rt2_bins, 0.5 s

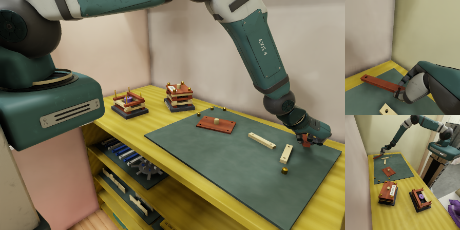R 605 -471 62, 51 10 -85, 21 -98 2, 7, tips 15 31 125, 16 60 126, 6 44 66. Base. Camera -106 -461 424, 72 55 -42, 60 -80 -1

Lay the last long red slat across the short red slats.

0 128 129 139 128 128 128 255 128 128 128 128 128 128 128 129 126 128 128 128
